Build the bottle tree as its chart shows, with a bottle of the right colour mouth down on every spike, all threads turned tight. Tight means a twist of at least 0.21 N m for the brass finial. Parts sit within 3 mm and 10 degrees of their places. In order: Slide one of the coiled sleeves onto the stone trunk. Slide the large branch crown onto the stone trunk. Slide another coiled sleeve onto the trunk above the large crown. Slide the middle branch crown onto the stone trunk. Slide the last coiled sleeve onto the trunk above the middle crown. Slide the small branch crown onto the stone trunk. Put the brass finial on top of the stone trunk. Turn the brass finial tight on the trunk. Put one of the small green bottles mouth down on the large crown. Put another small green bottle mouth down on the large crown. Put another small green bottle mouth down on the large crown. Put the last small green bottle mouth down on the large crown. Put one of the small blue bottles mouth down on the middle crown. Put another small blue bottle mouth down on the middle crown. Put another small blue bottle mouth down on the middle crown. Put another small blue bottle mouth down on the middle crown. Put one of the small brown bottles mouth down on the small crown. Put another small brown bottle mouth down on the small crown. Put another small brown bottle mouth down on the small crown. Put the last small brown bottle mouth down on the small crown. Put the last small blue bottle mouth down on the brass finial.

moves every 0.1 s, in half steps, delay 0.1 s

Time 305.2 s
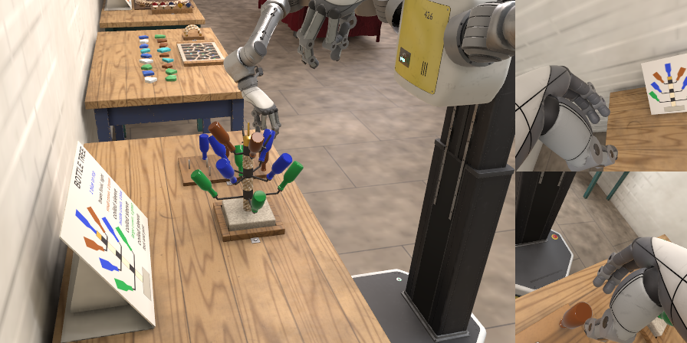C529 R508664619500600500568500427043t514521634i526581635m507581635r489544571e529570698 L528555459489598514579500561039t514477634i526422636m507422636r489457571e631526430

R500540500
R502578498t500502500i500498500m500498500
R504574497t501505500i500495500m500495500
R502546500i500495500m500495500
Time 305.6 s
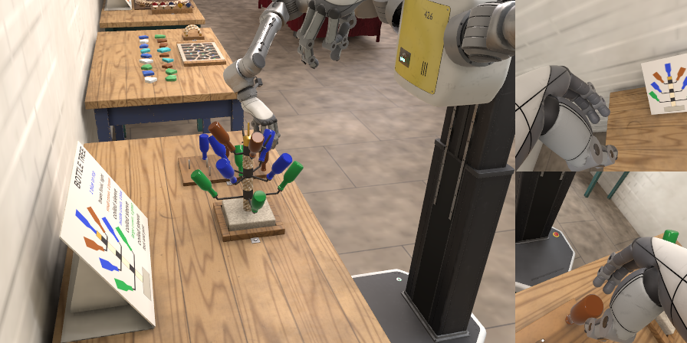C529 R508675618501600500568499427041t514522634i526580635m507579635r489544571e528576696 L528555459489599514579500561039t514477634i526422636m507422636r489457571e631526430

R502522502t501504500i500495500m500495500
Rt501504500i500495500m500495500
Rt501504500i500495500m500495500
Rt501504500i500495500m500495500
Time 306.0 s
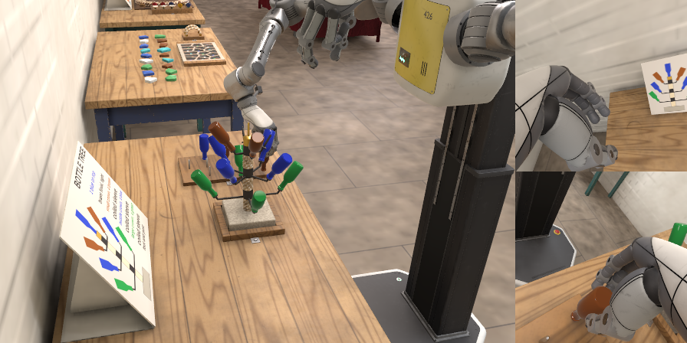C529 R508679618500600500568500427029t515527634i526573636m507573636r489544571e528580695 L528555459489599514579500561039t514477634i526422636m507422636r489457571e631526430

Rt500501500i500499500m500499500
Rt500505499i500498499m500498499r500500499
Rt501510498i499496499m500497498r500500497
Rt501513497i499495499m500495498
